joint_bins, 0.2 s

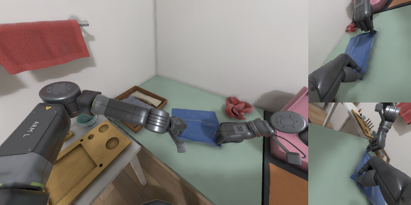R joints 74 66 -68 106 114 -62 -69, 455 -217 804, 16 13 -98, -11 99 11, 0, tips 13 39 125, 16 53 126, 7 45 62, -10 43 56, -22 42 51. L joints 104 27 -103 118 52 -57 57, 452 -20 805, 8 4 -100, -69 73 -3, 0, tips 13 -42 125, 16 -55 127, 7 -45 63, -10 -43 56, -22 -42 51. Torso joints 175. Base. Head 12 32. Camera 170 17 1264, 73 17 -66, 20 -98 -4

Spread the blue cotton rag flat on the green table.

130 125 127 126 127 121 127 0 128 128 128 128 128 128 128 128 128 128 128 128 128 128 128 130 126 127 127 134 127 123 0 128 128 128 128 128 128 128 128 128 128 128 128 128 128 128 128 128 128 128 128 128
